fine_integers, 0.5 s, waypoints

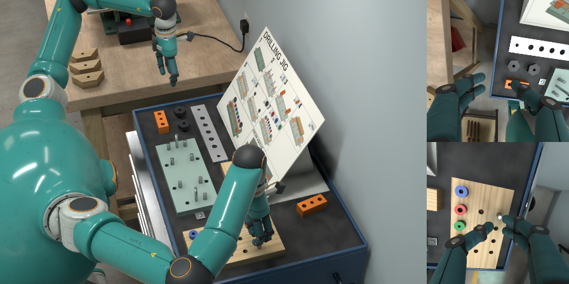R 445 -330 73, 5 -9 -99, 15 -98 9, 14, tips 0 -16 145, 12 16 147, -12 15 146. L 434 269 126, 1 0 -100, 0 -100 0, 43, tips 0 31 145, 12 -29 147, -12 -29 147. Base. Camera 9 -1226 1313, 25 68 -69, 93 -36 -2
44523,-33033,7343,30410,2300,729,1380,0,-1582,14543,1151,1557,14692,-1151,1459,14643,43392,26860,12643,-31368,-9,-124,4288,0,3064,14536,1151,-2934,14675,-1152,-2934,14675,0,0,0

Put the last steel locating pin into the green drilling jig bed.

44629,-33353,6720,30468,1244,688,1397,0,-1611,14553,1152,1584,14717,-1151,1492,14655,43394,26894,12677,-31370,-10,-130,4328,0,3133,14559,1152,-2968,14681,-1151,-2968,14681,-8,21,1
